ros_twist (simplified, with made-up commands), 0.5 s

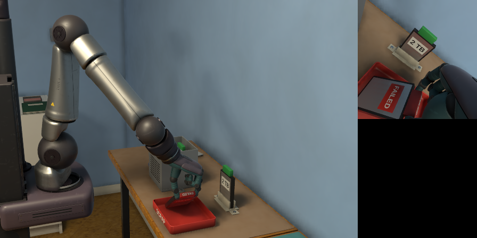R 394 -206 927, 0 0 -100, 100 0 0, 27, tips 14 18 124, 15 75 125, 7 45 63, -11 43 56, -22 42 51. Camera -39 -1246 1493, 35 89 -29, 93 -36 1

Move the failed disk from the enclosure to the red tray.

twist: {linear: {x: 0.002, y: -0.045, z: -0.096}, angular: {x: 0.00, y: 0.00, z: 0.00}}
gripper: {position: 0.012}
thumb: {thumb_x: 0.000, thumb_y: 0.000, thumb_z: 0.000}
index: {index_x: 0.000, index_y: 0.000, index_z: 0.000}
middle: {middle_x: 0.000, middle_y: 0.000, middle_z: 0.000}
ring: {ring_x: 0.000, ring_y: 0.000, ring_z: 0.000}
little: {little_x: 0.000, little_y: 0.000, little_z: 0.000}
